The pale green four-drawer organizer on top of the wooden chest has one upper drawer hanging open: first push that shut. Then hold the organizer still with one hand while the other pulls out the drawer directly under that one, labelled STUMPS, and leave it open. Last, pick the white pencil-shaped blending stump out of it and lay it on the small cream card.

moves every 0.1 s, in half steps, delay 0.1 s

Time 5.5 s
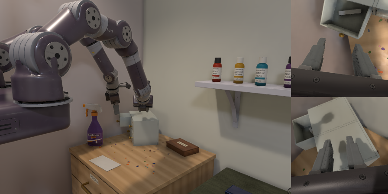C509 R498562518505559581600500494028e471476432 L456568537505589545525542413054e420463481

L498500499500500500474
L496510499
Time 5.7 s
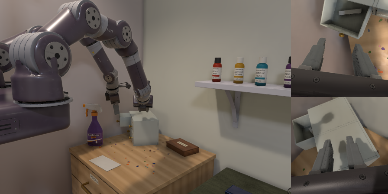C509 R498562518505559581600500494028e471476432 L456569537505589545525542413042e420463481

L490524503
L486542510501498498500
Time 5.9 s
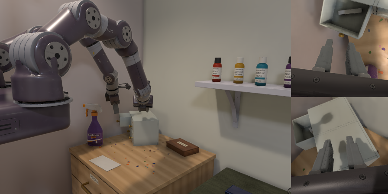C509 R498562518505559581600500494028e471476432 L455571537505589545525542413028e420465482

L483556513
L489558519
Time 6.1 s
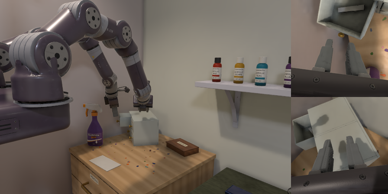C509 R498562518505559581600500494028e471476432 L454578539505589545526542413028e421470485

L497556522
L512544521501502498500
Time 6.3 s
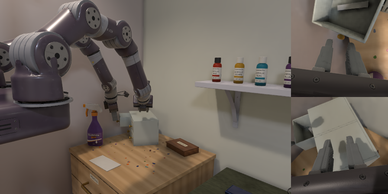C509 R498562518505559581600500494028e471476432 L453584542504589545526542413028e421476487

L529528518502504494500
L548514515501506488500
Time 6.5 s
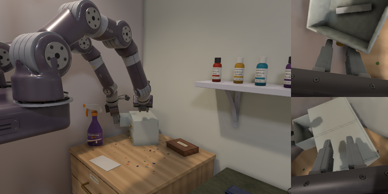C509 R498562518505559581600500494028e471476432 L456588544506589545526542413028e422481488

L562502513500508483500
L562496510500508483500
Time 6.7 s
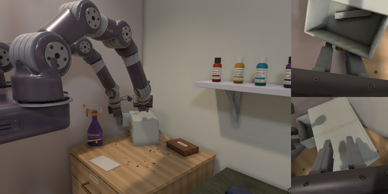C509 R498562518505559581600500494028e471476432 L463589546513589544526540412028e423485488

L553496506500506486500
L533498502
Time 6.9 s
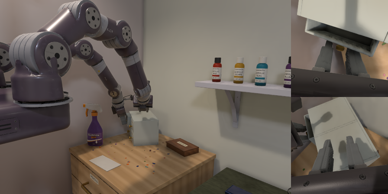C509 R498562518505559581600500494028e471476432 L469589547518588544526539412028e423487488

L519496501501502496500
L510496500
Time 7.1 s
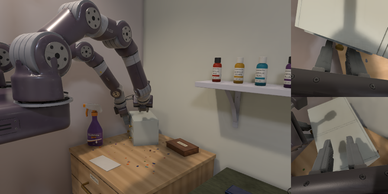C509 R498562518505559581600500494028e471476432 L471588547520588544526538411028e424488488

R497498498
L501498498
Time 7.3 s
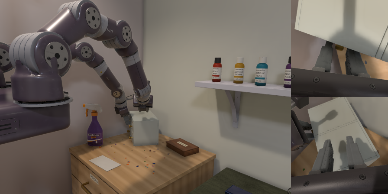C509 R498562518505559581600500494028e471476432 L472589547520588544526538411028e424489488

L503498500
hold
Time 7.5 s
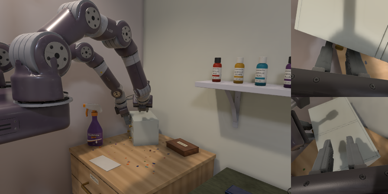C509 R498562518505559581600500494028e471476432 L472589547520588544526538411028e424489488

hold
hold
R500504497 L488496496499498502500
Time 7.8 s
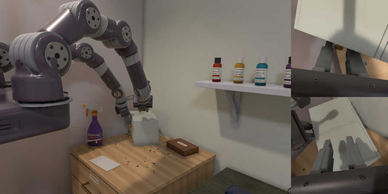C509 R498562518505559581600500494028e471476432 L472589547520588544526538411028e424489488

R501512498 L478498497497496505500
R503522500 L469510495496496509500
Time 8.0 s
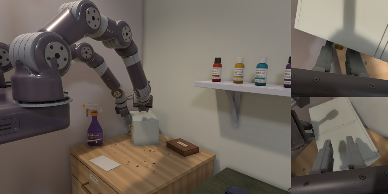C509 R498563518505559581600500494028e471478432 L471588547519588543526538411028e424488488

R503528500 L469522492496498509500
R503528500 L479540492498498506500
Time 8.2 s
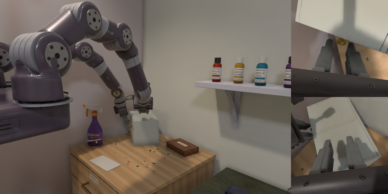C509 R499566518505559581600500494028e472481433 L468590547515590542526537411028e423489489

R500522500 L492554494
R498514499 L502554494500500500500
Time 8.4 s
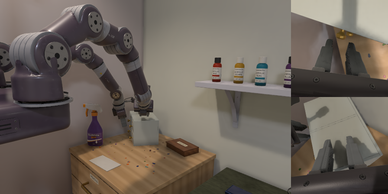C509 R499569518505559581600500494028e472483433 L466596546513590541526537411028e424495489

R500508497 L510542497501502496500
R500506497 L517526500503504492500
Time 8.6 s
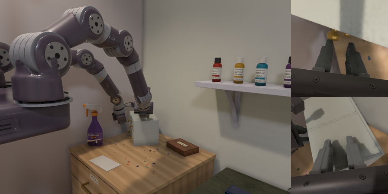C509 R499571518505559581600500494028e472484433 L467602546514590541526537411028e424500489

R498506496 L522512503504504491500
R498506496 L518504503503504492500
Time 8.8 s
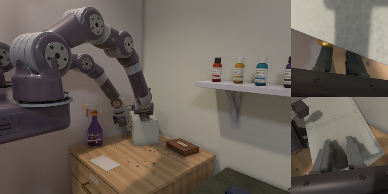C509 R499571518505559581600500494028e473485433 L469604547517589542526537411028e424504488

R498508496 L512500501502502494500
L507498500
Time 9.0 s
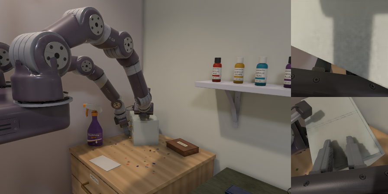C509 R499571518505558581600500494028e473485433 L471605547520588543525537411028e424505488

L503498500501500498500
hold
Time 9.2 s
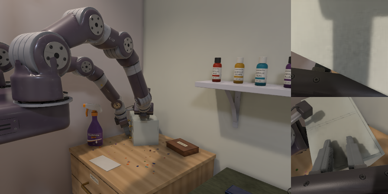C509 R499571518505558581600500494028e473485433 L472605547521588543526537411028e424505488

hold
L498498499500500500482
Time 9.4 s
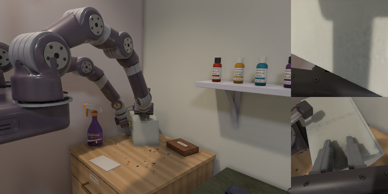C509 R499571518505558581600500494028e473485433 L472605547521588543526537411028e424505488

hold
hold
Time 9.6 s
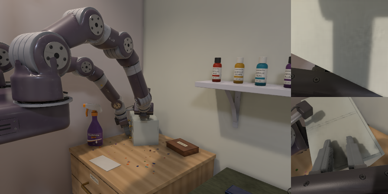C509 R499571518505558581600500494028e473485433 L472605547521588543526537411015e424505488

hold
L497498498
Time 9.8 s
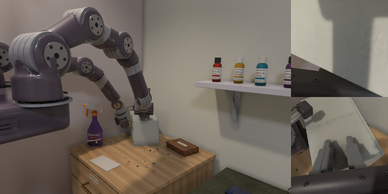C509 R499571518505558581600500494028e473485433 L472605547521588543526537411015e424505488

hold
L492500497
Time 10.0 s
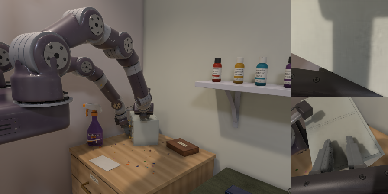C509 R499571518505558581600500494028e473485433 L471605547521588543526537411015e424505488

L481500496499500504500
L469502492497498510500
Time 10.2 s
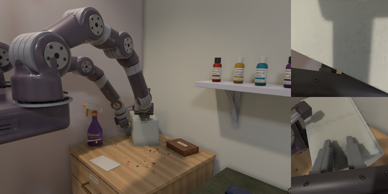C509 R499571518505558581600500494028e473485433 L470605547520588543526538411015e423504489

R497508498 L457502491495496514500
L447502489494494515500
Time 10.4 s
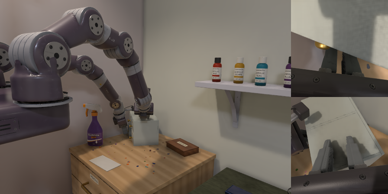C509 R499571518505558581600500494028e473485433 L466605546516589542525537411015e423502489

L444502489494492518500
L444502489493492520500
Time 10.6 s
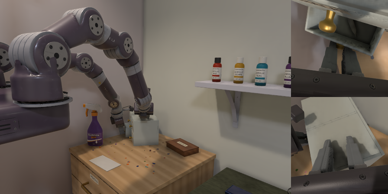C509 R499571519505558581600500494028e473485433 L460604546509591541525537411015e423500490

L448502490493494517500
L456502493495494514500
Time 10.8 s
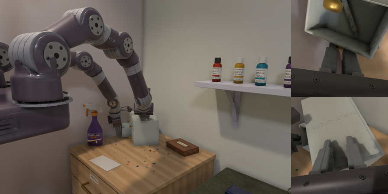C509 R499571518505558581600500494028e473485433 L455604545503592539525537410015e422498490

L467504494
L481504496498498503500
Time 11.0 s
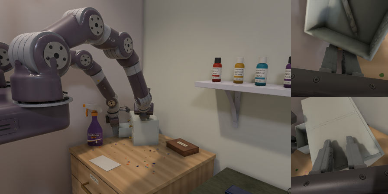C509 R499571518505558581600500494028e473485433 L452604544500593538525537410015e422497491

L488504496498498503500
L491504499
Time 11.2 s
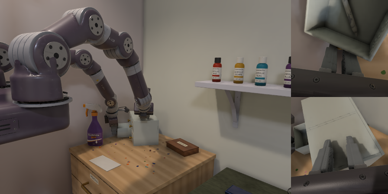C509 R499571518505558581600500494028e473485433 L451604544499593537525536410015e421497491

hold
hold
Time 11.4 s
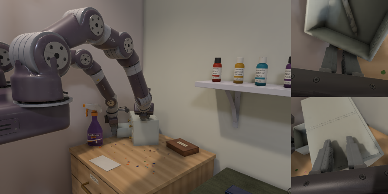C509 R500571518505558581600500494028e473485433 L451604544499593537525536410015e421497491

hold
L498498499500500500500
hold
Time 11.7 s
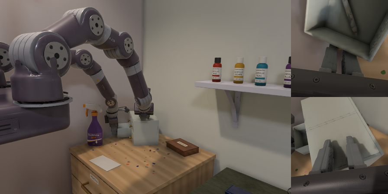C509 R500571519505558581600500494028e473485433 L451604544499593537525536410015e421497491

hold
hold
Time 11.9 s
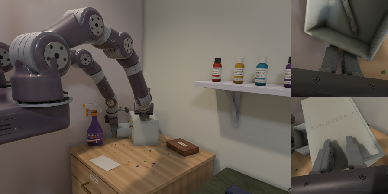C509 R499571519505558581600500494028e473485433 L451604544499593537525536410015e421497491

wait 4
L498498499500500500513
hold
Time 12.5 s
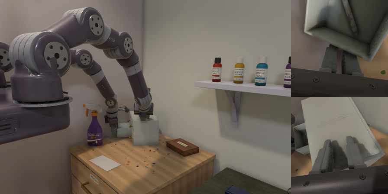C509 R499571519505558581600500494028e473485433 L451604544499593537525536410017e421497491

hold
hold
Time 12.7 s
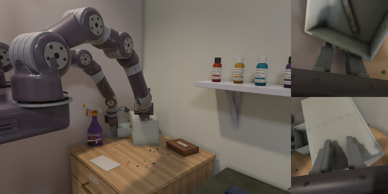C509 R499571519505558581600500494028e473485433 L451604544499593537525536410028e421497491

R498506496 L500498497
R497496493 L497492493
R500484490497502500500 L494480488499500502500
